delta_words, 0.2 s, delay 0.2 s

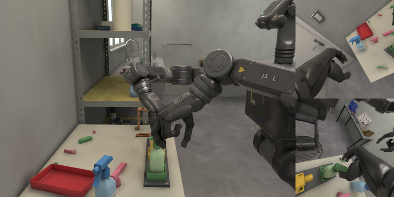R 41 347 860, 1 100 -2, 70 -2 -71, 40, tips 15 19 124, 24 74 126, 6 75 125, -10 40 66, -21 39 60. L 67 273 580, 0 100 0, 100 0 -3, 37, tips 14 -21 124, 23 -72 125, 7 -73 126, -10 -40 66, -21 -39 60. Base. Camera 564, 0 26 97, 100 0 0

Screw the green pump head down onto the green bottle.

R down 16 tipaway 0 close 26t500512501i500484500m500487500r500500500l500500500 L right 0t500500500i500500500m500501500r500500500l500500500 B500500500
